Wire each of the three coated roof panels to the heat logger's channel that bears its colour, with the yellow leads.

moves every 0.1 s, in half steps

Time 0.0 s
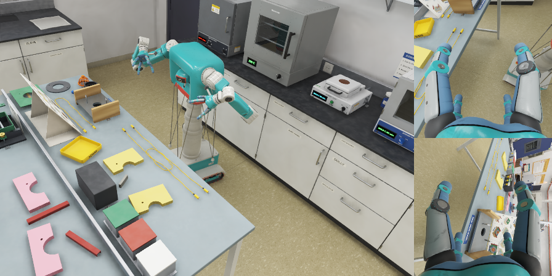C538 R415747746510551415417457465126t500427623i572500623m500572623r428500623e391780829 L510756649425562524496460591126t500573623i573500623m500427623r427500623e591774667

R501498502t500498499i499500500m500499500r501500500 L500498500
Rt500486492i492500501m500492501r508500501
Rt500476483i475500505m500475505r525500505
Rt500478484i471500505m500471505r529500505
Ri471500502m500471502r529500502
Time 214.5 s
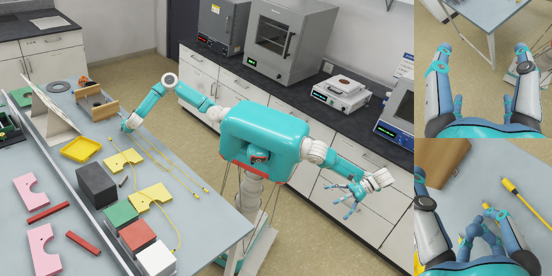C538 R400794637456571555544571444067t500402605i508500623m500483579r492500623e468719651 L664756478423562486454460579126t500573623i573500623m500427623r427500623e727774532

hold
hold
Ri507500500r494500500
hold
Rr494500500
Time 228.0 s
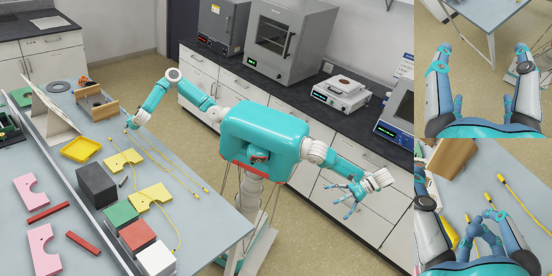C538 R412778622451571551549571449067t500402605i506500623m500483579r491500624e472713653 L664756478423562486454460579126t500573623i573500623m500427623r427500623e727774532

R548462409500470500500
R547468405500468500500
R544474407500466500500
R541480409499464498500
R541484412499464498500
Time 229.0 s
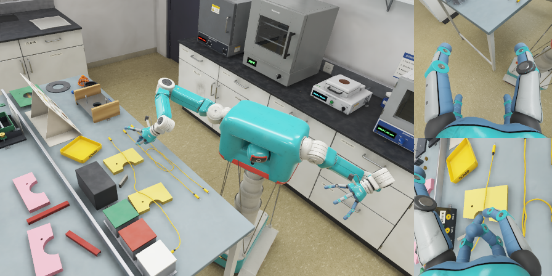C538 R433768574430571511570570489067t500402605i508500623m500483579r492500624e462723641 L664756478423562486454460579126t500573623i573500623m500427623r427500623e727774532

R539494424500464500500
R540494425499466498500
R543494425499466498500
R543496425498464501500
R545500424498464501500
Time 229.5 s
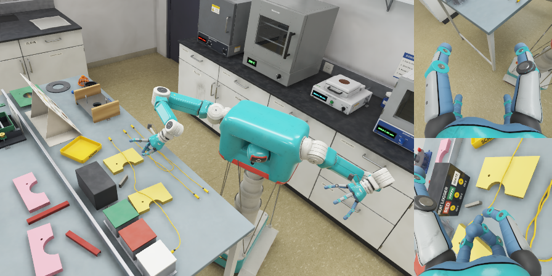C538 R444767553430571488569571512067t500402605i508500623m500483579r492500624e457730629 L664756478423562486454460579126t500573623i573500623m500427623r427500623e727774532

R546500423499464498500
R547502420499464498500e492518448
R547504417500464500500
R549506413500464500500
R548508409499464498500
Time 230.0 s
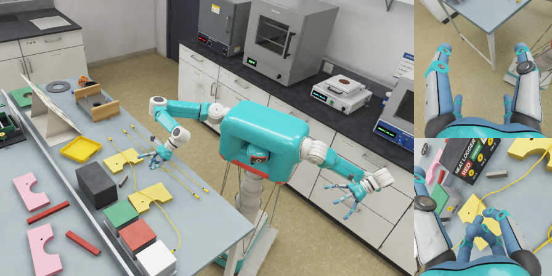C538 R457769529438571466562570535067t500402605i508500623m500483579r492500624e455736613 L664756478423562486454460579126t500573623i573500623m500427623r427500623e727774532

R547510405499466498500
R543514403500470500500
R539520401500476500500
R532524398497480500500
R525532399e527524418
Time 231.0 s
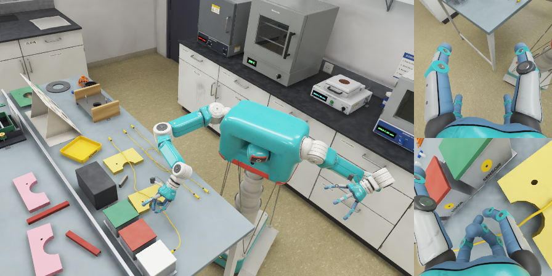C538 R465789481448571452552571548067t500402605i508500623m500483579r492500624e466752575 L664756478423562486454460579126t500573623i573500623m500427623r427500623e727774532

R476540473
R481528482
R490512490
hold
hold
R500496503
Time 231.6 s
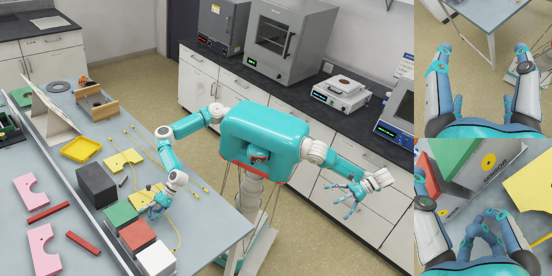C538 R462794477448571452552571548067t500402605i508500623m500483579r492500624e468755573 L664756478423562486454460579126t500573623i573500623m500427623r427500623e727774532

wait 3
Ri502500500r498500500
hold
hold
Ri502500500r498500500
Ri502500500r498500500
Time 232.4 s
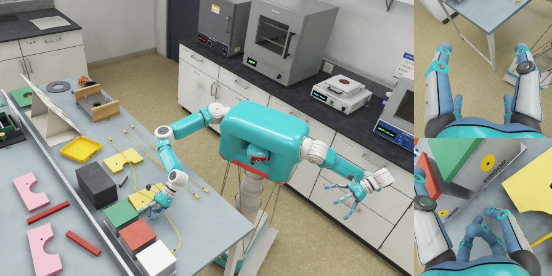C538 R462794478448570452552571548067t500402605i510500623m500483579r490500623e468755573 L664756478423562486454460579126t500573623i573500623m500427623r427500623e727774532

Ri502500500r498500500
Ri502500500r498500500
Ri502500500r498500500
Ri502500500r498500500
Ri502500500r498500500
Ri502500500r498500500
Ri502500500r498500500
R502494503
R510476510502498499500
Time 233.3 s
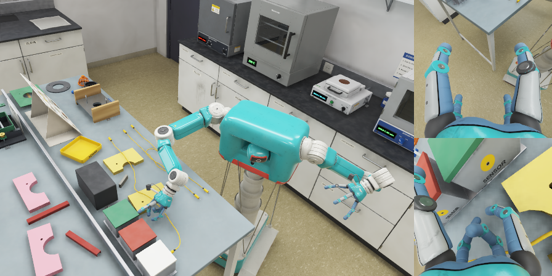C538 R462794478448571452552571548067t500402605i515500623m500483579r485500623e468755573 L664756478423562486454460579126t500573623i573500623m500427623r427500623e727774532

R519458521500494500500
R526452530500484500500
R530456538500472500500
R530464538498466501500
R528472536497464500500
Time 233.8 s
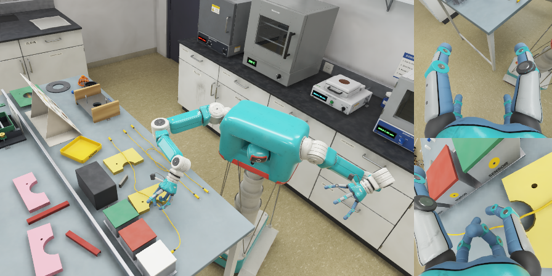C538 R470783486459570442540571557067t500402605i515500623m500483579r485500623e462750582 L664756478423562486454460579126t500573623i573500623m500427623r427500623e727774532

R528478536499464498500
R526482536500466500500
R524484534498466501500e481478553
R526486533498464501500
R526490533500464500500
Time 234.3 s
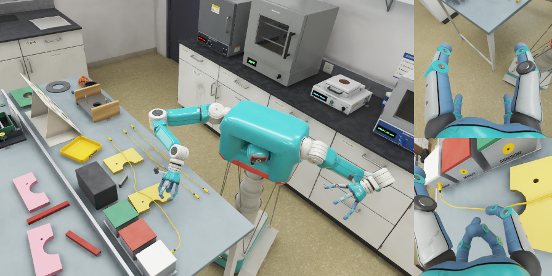C538 R478780495480569431519572567067t500402605i515500623m500483579r485500623e457745596 L664756478423562487454460579126t500573623i573500623m500427623r427500623e727774531

R523490533499466498500
R523492533499466498500
R523494533499464498500
R522496531500464500500
R522498531500464500500
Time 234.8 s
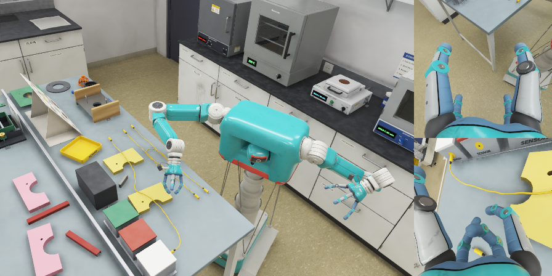C538 R484779503503569428497572569067t500402605i515500623m500483579r485500623e455741608 L664756478423562486454460579126t500573623i573500623m500427623r427500623e727774531

R525498531499464498500
R525500531499464498500
R525502531499466498500
R526502533499466498500
R526504533497464500500
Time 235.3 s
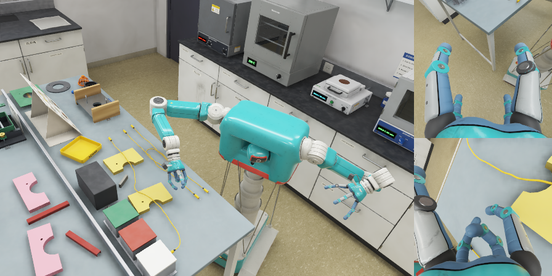C538 R491779511524568431479573565067t500402605i515500623m500483579r485500623e455739617 L664756478423562486454460579126t500573623i573500623m500427623r427500623e727774531

R526508533498464501500
R529510533500464500500
R532514534499464498500
R533522532499464498500
R535530531499466498500e499518506
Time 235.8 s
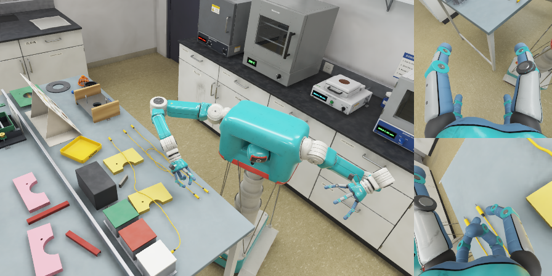C538 R499784520545567442459574554067t500402605i515500623m500483579r485500623e455741621 L664756478423562486454460579126t500573623i573500623m500427623r427500623e727774531

R533532522499478498500
R527530515500490500500
R515518509500496500500
hold
hold
R500498500
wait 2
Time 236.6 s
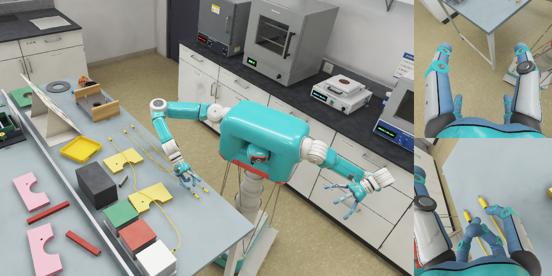C538 R504790523552567447454574549067t500402605i515500623m500483579r485500623e455744620 L664756478423562486454460579126t500573623i573500623m500427623r427500623e727774532

hold
R514512489501502502500
R526526477
R526530477501502502500
R517524486
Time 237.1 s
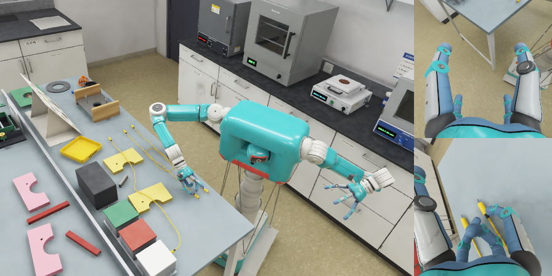C538 R509796519550568447454573550067t500402605i515500623m500483579r485500623e455748615 L664756478423562486454460579126t500573623i573500623m500427623r427500623e727774532

R509512495
hold
R500498500
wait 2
R503502498500502500500
R508506494
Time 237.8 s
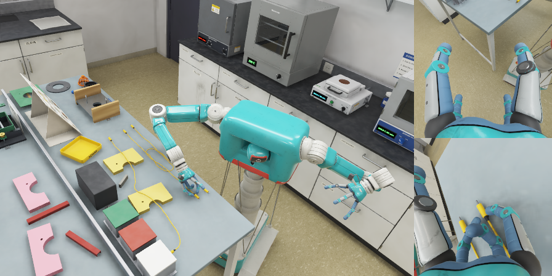C538 R510798518550568446454573550067t500402605i515500623m500483579r485500623e456749614 L664756478423562486454460579126t500573623i573500623m500427623r427500623e727774532

R508508494
R505508496
R503508498
hold
R502500499
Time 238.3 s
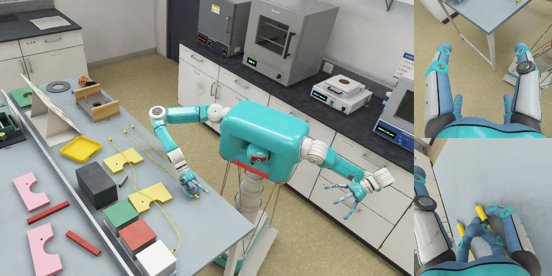C538 R511800517550568446454573550067t500402605i515500623m500483579r485500623e456751612 L664756478423562486454460579126t500573623i573500623m500427623r427500623e727774532

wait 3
R501500502
Rr499500500
Ri499500500
hold
hold
R500498500
R500496500
hold
hold
Rr501500500
hold
hold
Ri499500500r501500500
Rr501500500
Rr501500500
Ri499500500r501500500
Ri499500500r501500500
Ri499500500r501500500
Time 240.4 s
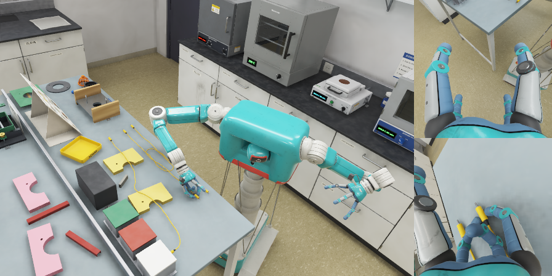C538 R511799517550568446454573550067t500402605i513500623m500483579r486500623e456751612 L664756478423562486454460579126t500573623i573500623m500427623r427500623e727774532

Ri499500500r501500500
Ri499500500r501500500
Ri499500500r501500500
Ri499500500r501500500
Ri499500500r501500500
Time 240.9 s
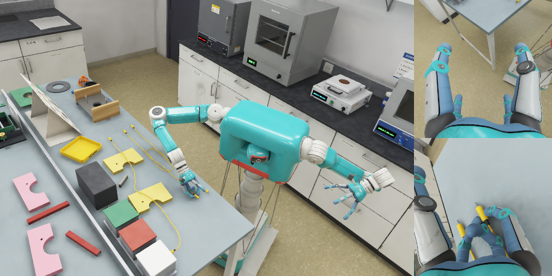C538 R511799517550568446454573550067t500402605i511500623m500483579r488500623e456751612 L664756478423562486454460579126t500573623i573500623m500427623r427500623e727774532

Ri499500500r501500500
hold
R501494502i499500500r501500500
R501490502
R503484498
R505480493i499500500r501500500
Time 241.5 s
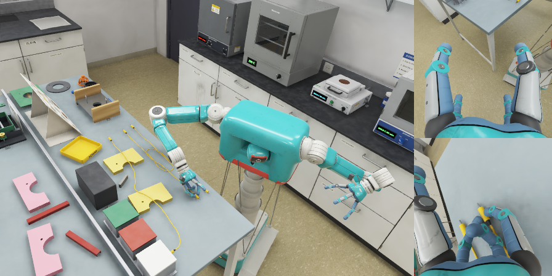C538 R511797517550568446454573550067t500402605i511500623m500483579r488500623e456750612 L664756478423562486454460579126t500573623i573500623m500427623r427500623e727774532

R510476490i499500500r501500500
R513476487
R510484490i499500500r501500500
Ri499500500r501500500
Ri499500500r501500500
Ri499500500r501500500
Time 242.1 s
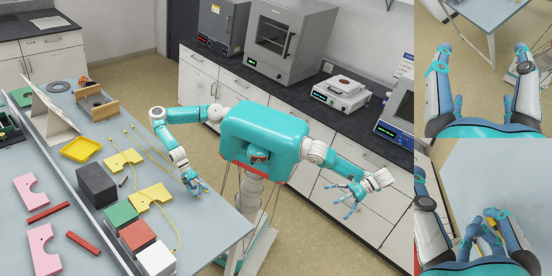C538 R513794514550568446454573550067t500402605i509500623m500483579r490500623e456749609 L664756478423562486454460579126t500573623i573500623m500427623r427500623e727774532

Ri499500500r502500500
hold
hold
Ri501500500r499500500
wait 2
Ri501500500r499500500
Ri501500500r499500500
Ri501500500r499500500
Ri501500500r499500500
Ri501500500r499500500
Ri501500500r499500500
Ri501500500r499500500
Ri501500500r499500500
Ri501500500r499500500
R500498503i502500500r498500500
R490502513i502500500r498500500
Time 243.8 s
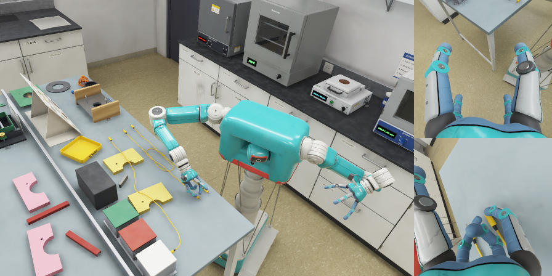C538 R513794515550568446454573550067t500402605i512500623m500483579r488500623e456749609 L664756478423562486454460579126t500573623i573500623m500427623r427500623e727774532

R482508522i502500500r498500500
R482512522498500501500i503500500r498500500
R490514516i502500500
R495508507
R500502503
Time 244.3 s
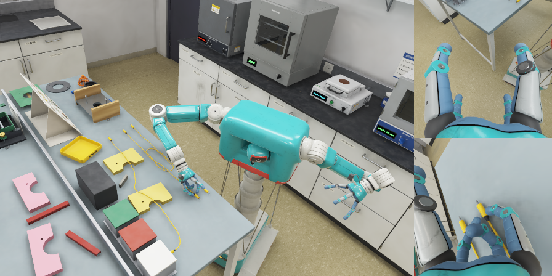C538 R509797519549568446454573550067t500402605i515500623m500483579r485500623e456749614 L664756478423562486454460579126t500573623i573500623m500427623r427500623e727774532

hold
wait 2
R503502498
R508506494500502500500
R508506494
R505506496
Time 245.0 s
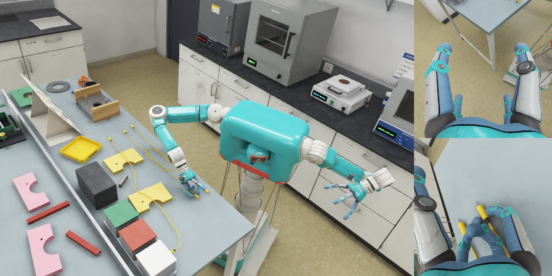C538 R511799518549568445454573550067t500402605i515500623m500483579r485500623e456751613 L664756478423562486454460579126t500573623i573500623m500427623r427500623e727774532

R503504498
hold
hold
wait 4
R501500502
hold
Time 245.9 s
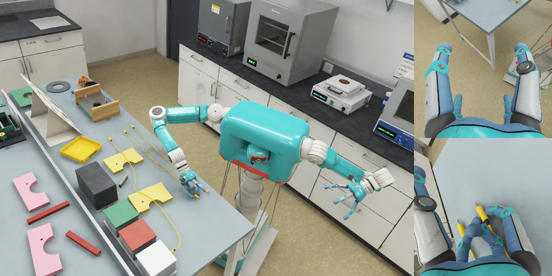C538 R511799517549568445454573550067t500402605i515500623m500483579r485500623e456751612 L664756478423562486454460579126t500573623i573500623m500427623r427500623e727774532

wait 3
Ri498500500r502500500
hold
Ri498500500
Ri498500500r502500500
Ri498500500r502500500
Ri498500500r502500500
Ri498500500r502500500
Ri498500500r502500500
Ri498500500r502500500
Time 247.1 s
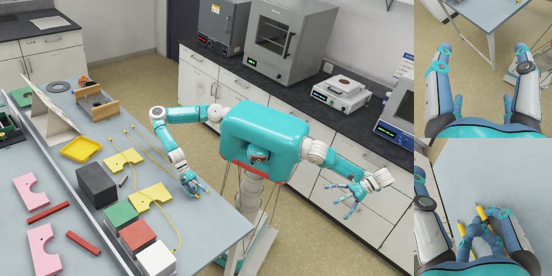C538 R511800517549568445454573550067t500402605i512500624m500483579r488500624e456751612 L664756478423562486454460579126t500573623i573500623m500427623r427500623e727774532

Ri498500500
Rr502500500
Ri498500500
Rr503500500
R500496500i497500500r504500499
R502494499i497500499r504500498
R503490498i496500498r504500498
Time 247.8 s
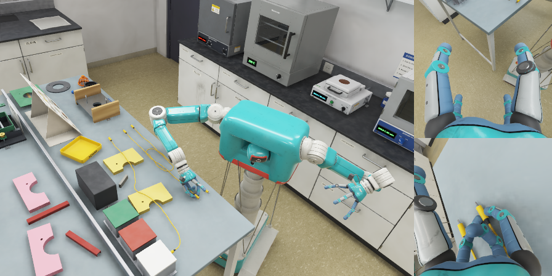C538 R511799517549568446454573551067t500402605i511500625m500483579r490500624e456751612 L664756478423562486454460579126t500573623i573500623m500427623r427500623e727774532

R505484496i495500498r504500498
R508482494
R510482490i495500498
R507488492
hold
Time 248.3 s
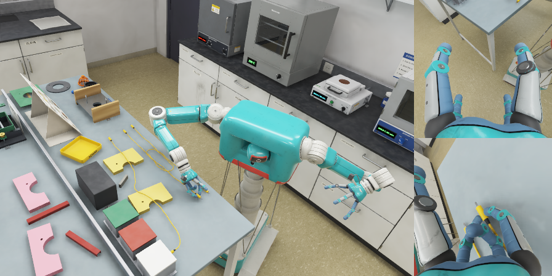C538 R513796515549568445454573550067t500402605i511500625m500483579r489500624e456750610 L664756478423562486454460579126t500573623i573500623m500427623r427500623e727774532

hold
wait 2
R515496486e501498479
R527496469
R539498452
R544498443500502500500
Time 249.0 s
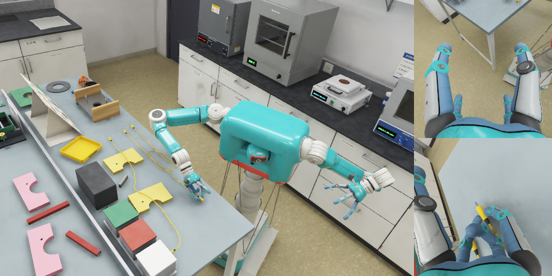C538 R518796509549568446454573550067t500402605i511500625m500483579r489500624e457751602 L664756478423562486454460579126t500573623i573500623m500427623r427500623e727774532

R547498440500512500500
R546496439500524500500
R542496439500532500500
R536496442500534500500
R528494442500536500500
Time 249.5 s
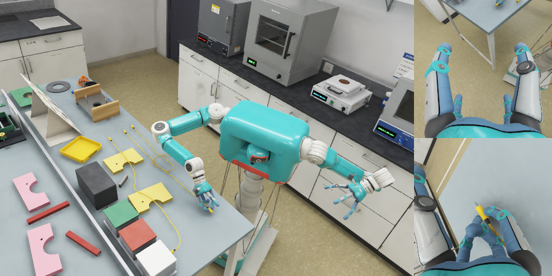C538 R528796494539568438464573558067t500402605i511500625m500483579r489500624e463758583 L664756478423562486454460579126t500573623i573500623m500427623r427500623e727774532

R522494444500536500500
R518496445498536501500
R510496449498536501500
R497496451500536500500
R488496456500532500500e528504465
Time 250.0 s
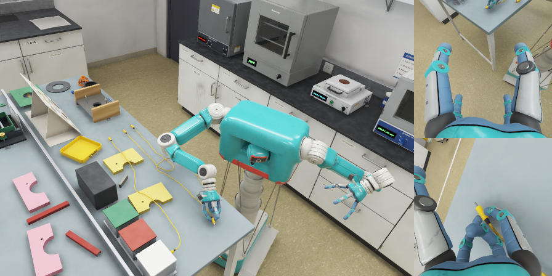C538 R532795478514568428486573567067t500402605i511500625m500483579r490500624e474764569 L664756478423562486454460579126t500573623i573500623m500427623r427500623e727774532

R490498475500520500500
R497498492
hold
hold
R482498494500514500500
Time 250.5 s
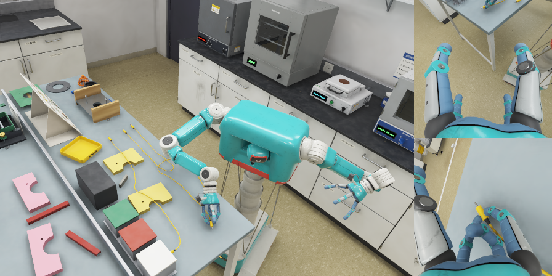C538 R530795475508568427492573568067t500402605i511500625m500483579r489500624e476764566 L664756478423562486454460579126t500573623i573500623m500427623r427500623e727774532

R463496486500528500500
R456496489500534500500
R453496496500536500500
R452496504500536500500
R452496507500534500500
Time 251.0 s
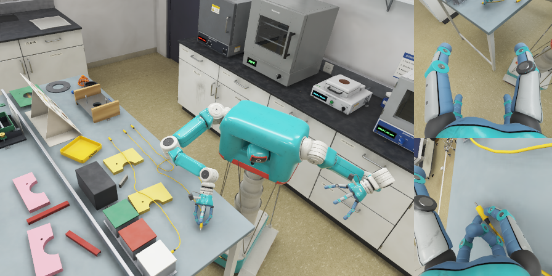C538 R518795473487568428513573567067t500402605i511500625m500483579r489500624e477766566 L664756478423562486454460579126t500573623i573500623m500427623r427500623e727774532

R452498510501534502500
R450498511501534502500
R450496514500534500500
R448496515498534501500
R447496516501534502500
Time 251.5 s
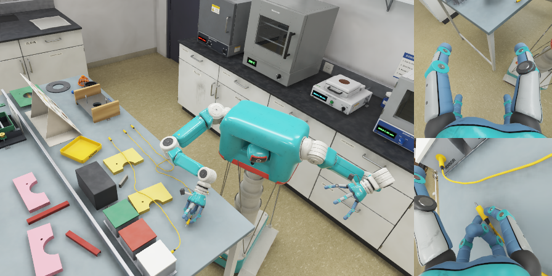C538 R504794476465568436533573560067t500402605i511500625m500483579r489500624e477767567 L664756478423562486454460579126t500573623i573500623m500427623r427500623e727774532

R444496516501536502500
R438496518500536500500e491486505
R432496517500532500500e482470506
R429496513500526500500e479472512
R425498508500518500500
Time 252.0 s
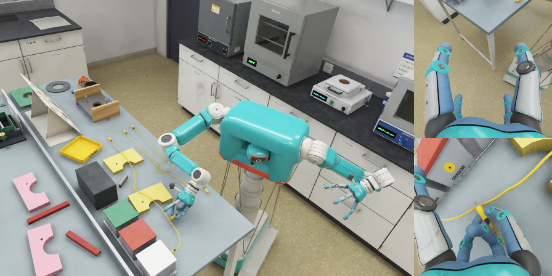C538 R486794481448568449549573547067t500402605i511500625m500483579r489500624e474762568 L664756478423562486454460579126t500573623i573500623m500427623r427500623e727774532

R422500498501510502500
R423502489
R431502480
R439502477
R454500477
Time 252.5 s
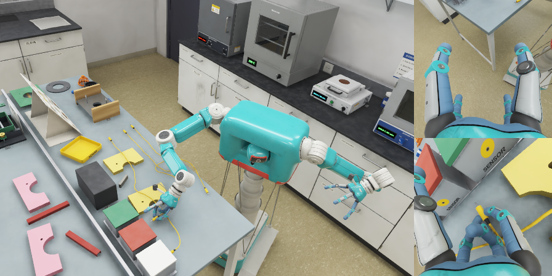C538 R467795478445568452551573546067t500402605i511500625m500483579r489500624e470761572 L664756478423562486454460579126t500573623i573500623m500427623r427500623e727774531

R470500481
R486500488
hold
hold
hold
hold
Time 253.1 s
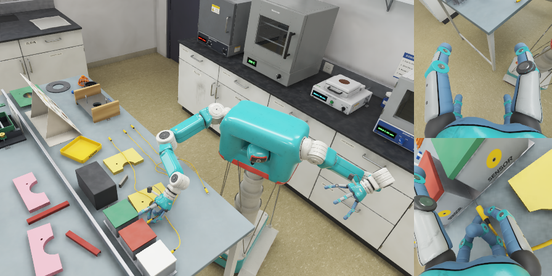C538 R463795475445568452551573546067t500402605i511500625m500483579r489500624e471760571 L664756478423562486454460579126t500573623i573500623m500427623r427500623e727774531

R487500493
R474504483
R470504475
R473502475
R478500482
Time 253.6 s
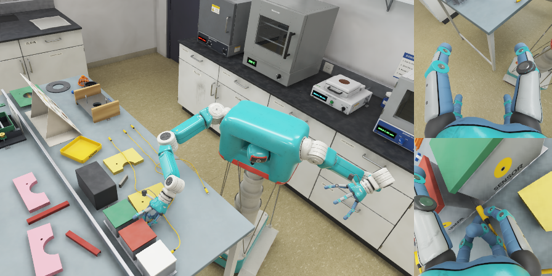C538 R457797470445568452551573546067t500402605i511500625m500483579r489500624e473760568 L664756478423562486454460579126t500573623i573500623m500427623r427500623e727774531

R486500488
R493500495
R499500498
hold
hold
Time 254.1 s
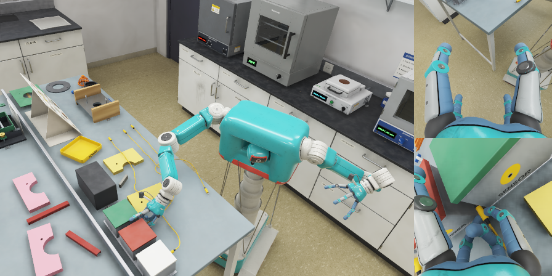C538 R455797468445568451551573545067t500402605i511500625m500483579r489500624e474760567 L664756478423562486454460579126t500573623i573500623m500427623r427500623e727774531

hold
hold
hold
R500500500i495500497
Ri493500495
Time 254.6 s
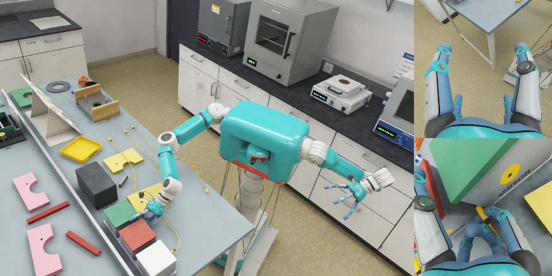C538 R455797468445568451551573545067t500402605i511500625m500483579r489500624e474760567 L664756478423562486454460579126t500573623i573500623m500427623r427500623e727774531

R500500500i492500495
Ri490500494
Ri488500494
Ri487500494
Ri506500500r498500500
